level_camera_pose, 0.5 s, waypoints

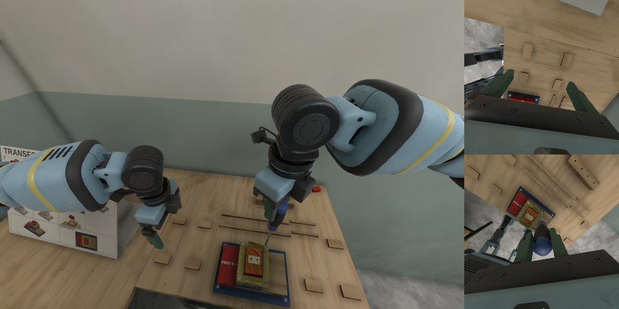R 93 305 204, 0 100 0, 75 0 66, 32. L -175 433 244, 0 100 0, 15 0 99, 106. Head 0 38. Camera 564, 0 62 79, 100 0 0
R523576301500600500575500566032 L456608311500600500515500599106 E500500

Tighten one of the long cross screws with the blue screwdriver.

R523576301500600500554500584023
